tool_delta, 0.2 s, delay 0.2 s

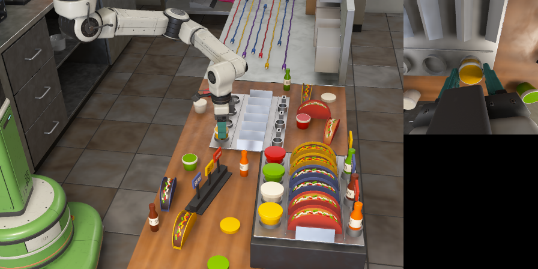R 26 1051 1539, 0 100 0, 2 0 -100, 54. Base. Camera 1917, -2 57 82, 100 4 0

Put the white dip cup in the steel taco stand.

R500500497500500500507
